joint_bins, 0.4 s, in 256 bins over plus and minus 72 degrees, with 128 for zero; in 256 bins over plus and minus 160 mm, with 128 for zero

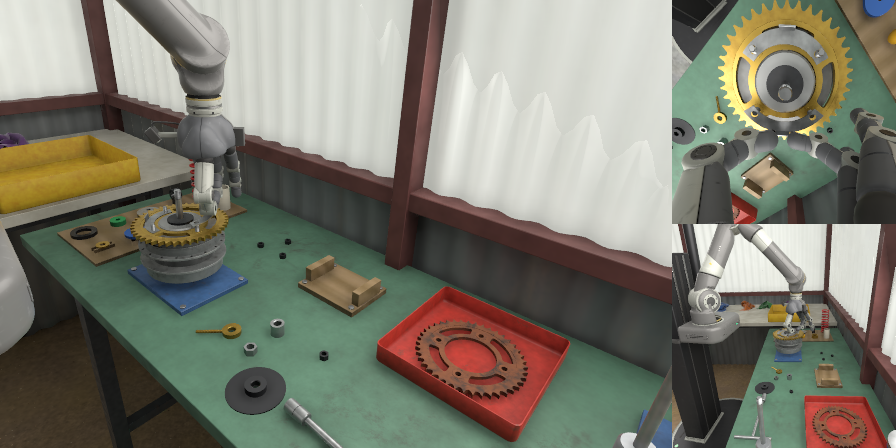R joints -57 24 -45 121 11 51 -69, 483 133 900, 0 0 -100, 61 79 0, 10, tips 0 -19 158, 30 95 176, 0 14 160, -30 94 176. Torso joints 704. Base. Camera 140 -581 1243, 61 66 -44, 75 -66 5

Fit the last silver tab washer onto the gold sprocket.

129 129 129 128 130 126 127 0 128 128 128 128 128 128 128 128 128 128 128 128 128 128 128 128
